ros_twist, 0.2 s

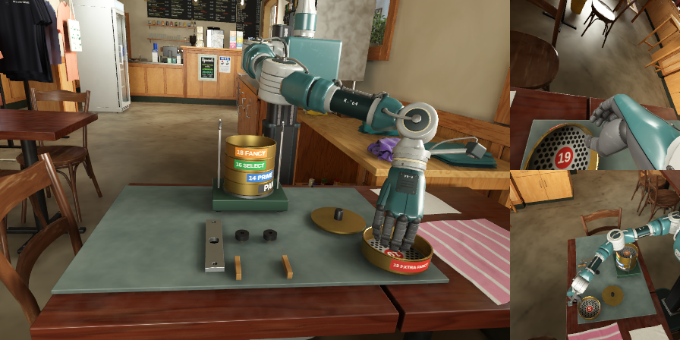R 703 -40 95, -21 16 -97, 74 -61 -26, 24, tips 15 27 125, 21 66 126, 4 67 125, -12 67 121, -27 69 109. Base. Camera 1152 -485 412, -90 28 -33, 28 96 6

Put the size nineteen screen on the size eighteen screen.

twist: {linear: {x: 0.004, y: 0.009, z: -0.071}, angular: {x: 0.00, y: 0.00, z: 0.00}}
gripper: {position: 0.024}
thumb: {thumb_x: 0.000, thumb_y: 0.000, thumb_z: 0.000}
index: {index_x: 0.000, index_y: 0.000, index_z: 0.000}
middle: {middle_x: 0.000, middle_y: 0.000, middle_z: 0.000}
ring: {ring_x: 0.000, ring_y: 0.000, ring_z: 0.000}
little: {little_x: 0.000, little_y: 0.000, little_z: 0.000}
cmd_vel: {linear: {x: 0.000, y: 0.000}, angular: {z: 0.00}}
